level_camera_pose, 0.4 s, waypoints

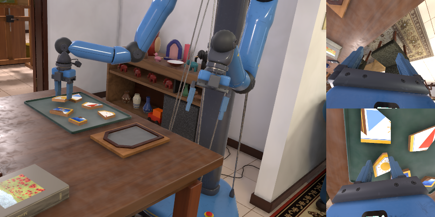R -401 509 1456, 0 100 0, 94 0 -34, 48. L 165 355 982, -17 94 -29, 98 14 -12, 94. Base. Camera 558, 3 34 94, 100 -10 0
R400627614500600500594500466048 L541589495483594471598514488094 B500500500

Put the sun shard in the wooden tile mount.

R408622603500600500598500481037
